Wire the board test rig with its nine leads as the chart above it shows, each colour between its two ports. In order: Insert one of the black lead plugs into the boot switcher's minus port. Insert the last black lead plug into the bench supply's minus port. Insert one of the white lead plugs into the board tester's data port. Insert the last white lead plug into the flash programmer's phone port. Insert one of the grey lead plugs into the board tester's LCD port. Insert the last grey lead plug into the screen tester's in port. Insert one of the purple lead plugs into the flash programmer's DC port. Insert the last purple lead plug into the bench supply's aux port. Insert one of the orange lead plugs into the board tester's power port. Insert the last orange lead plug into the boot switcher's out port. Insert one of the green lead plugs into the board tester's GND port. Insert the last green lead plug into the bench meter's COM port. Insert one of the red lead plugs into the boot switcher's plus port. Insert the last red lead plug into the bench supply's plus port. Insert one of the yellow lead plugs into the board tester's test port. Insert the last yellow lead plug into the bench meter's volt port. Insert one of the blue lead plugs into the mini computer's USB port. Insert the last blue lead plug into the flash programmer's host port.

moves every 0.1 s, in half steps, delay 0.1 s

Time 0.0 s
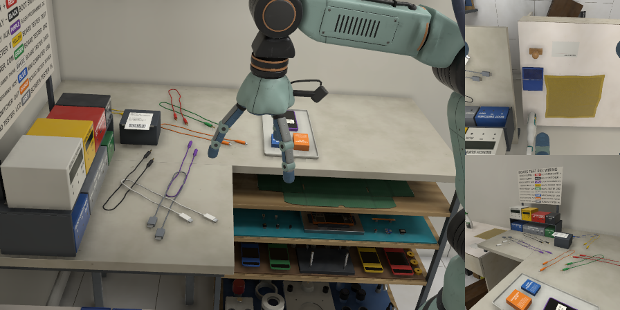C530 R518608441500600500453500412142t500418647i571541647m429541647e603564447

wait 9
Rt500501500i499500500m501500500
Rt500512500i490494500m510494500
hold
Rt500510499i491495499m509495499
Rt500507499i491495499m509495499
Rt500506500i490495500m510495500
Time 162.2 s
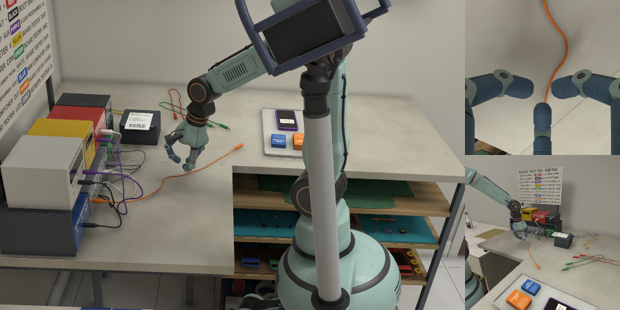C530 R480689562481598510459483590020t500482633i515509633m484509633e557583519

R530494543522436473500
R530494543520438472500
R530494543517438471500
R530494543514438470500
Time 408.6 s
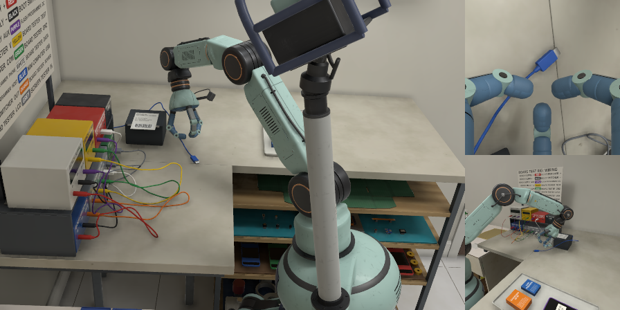C530 R480689600524584451440473425020t500482633i515509632m484509632e517612565

R500500500500500500500
hold
R502502499
R505518488500498500500
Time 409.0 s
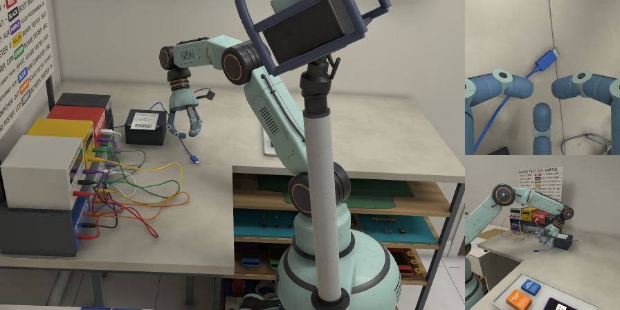C530 R480689600524584451440473425020t500482633i515509632m484509632e517612565

R511536477500496500500
R511544472
R510544475500498500500
R507538483500498500500
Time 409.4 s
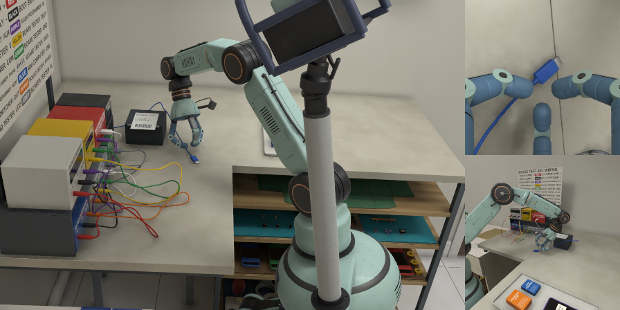C530 R483698595525584451442473423020t500482633i515509632m484509632e517610563

R504530491
R502526495
R503522496
R501516497
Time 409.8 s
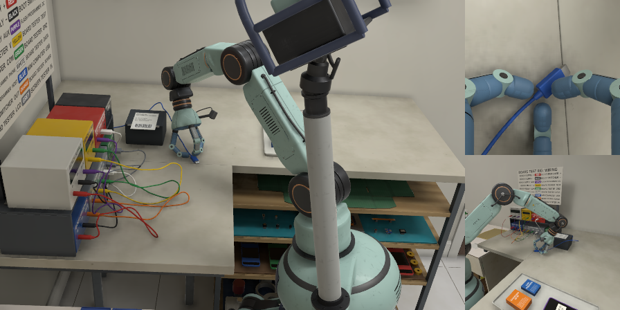C530 R483702593525584452442473423019t500483631i515509632m485510632e517611563

hold
Rt500498502m499499501
hold
Rt500503502i496497500m502497501
Rt500504501m503497501
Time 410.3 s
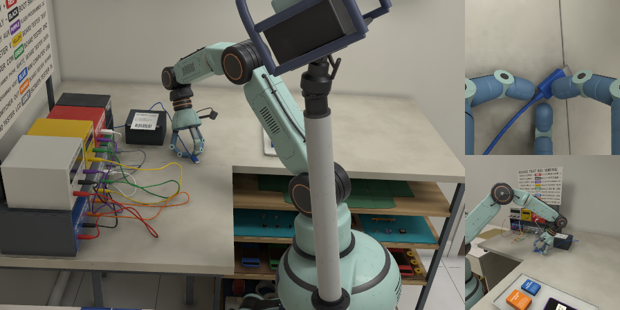C530 R483702593525585453442474423019t500483632i515509632m485510632e517610563

hold
Rt500504501i496498500m503496500
R500514496t500504501i496498500m503496500
Rt500504501i496498500m503496500
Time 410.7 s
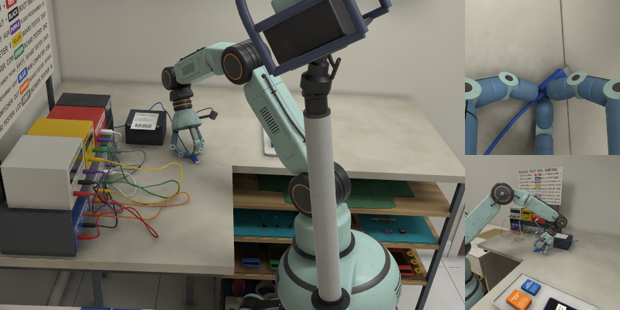C530 R483703594525585453442474423009t500488632i511506633m490508632e517611563

Rt500499500i499500500m499498500
Rt500502498i495497497m503496497
hold
hold
Ri496498498
